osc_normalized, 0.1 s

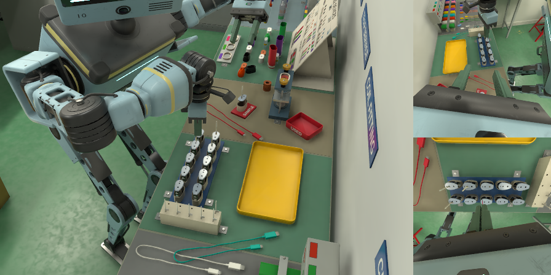R 426 -24 953, -1 0 -100, 62 -78 -1, 1. L 364 263 1092, 23 -76 -61, -97 -14 -20, 50. Base. Camera 990 -685 1720, -46 57 -67, 78 63 0

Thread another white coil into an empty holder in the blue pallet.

[-0.056, 0.058, -0.010, 0.003, 0.004, -0.106, 1.00, 0.000, 0.000, 0.000, 0.000, 0.000, 0.000, 0.09, 0.000, 0.000, 0.000]
